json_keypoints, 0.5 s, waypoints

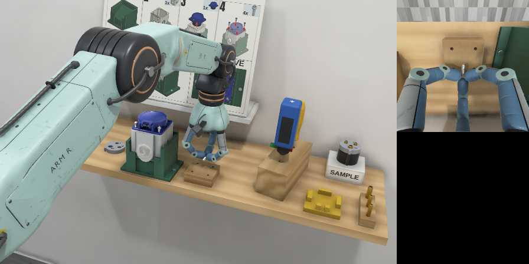R 635 -107 47, 0 0 -100, 51 86 0, 5, tips 0 -12 133, 9 6 133, -8 4 131. Base. Camera -260 -349 591, 85 25 -46, 31 -95 6
{"arm": {"points": [635.1, -107.7, 166.5, 628.1, -118.2, 46.5, 640.9, -96.4, 46.5], "thumb": [0.0, -11.8, 132.5], "index": [9.4, 6.4, 132.7], "middle": [-7.5, 4.5, 130.9]}, "base": [0.0, 0.0, 0.000]}

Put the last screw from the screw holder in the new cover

{"arm": {"points": [620.0, -112.4, 166.7, 631.3, -123.5, 47.3, 645.5, -106.7, 49.1], "thumb": [0.0, -9.7, 131.3], "index": [7.6, 4.2, 131.5], "middle": [-7.3, 4.5, 130.9]}, "base": [0.1, 0.0, 0.000]}
